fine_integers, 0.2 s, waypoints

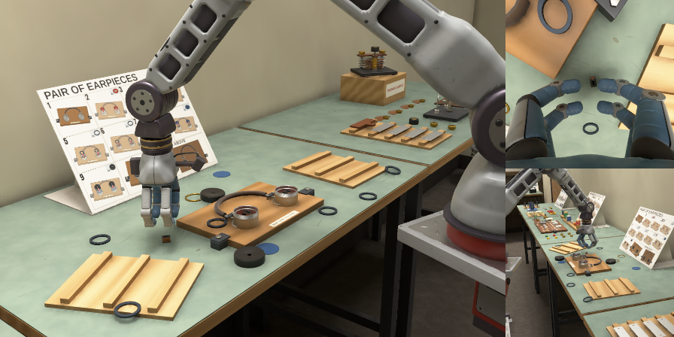R 666 -465 861, -1 0 -100, 55 83 -1, 21, tips 18 -19 131, 18 19 131, -18 18 131, -18 -18 131. Camera 1047 502 1336, -49 -80 -34, -85 53 -2
66646,-46537,86061,-9048,-30031,65,2131,1845,-1868,13081,1842,1863,13094,-1842,1813,13111,-1842,-1847,13087

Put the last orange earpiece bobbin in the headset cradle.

67812,-46865,84589,-8417,-30217,52,2152,1845,-1936,13071,1842,1874,13086,-1842,1823,13103,-1842,-1858,13079
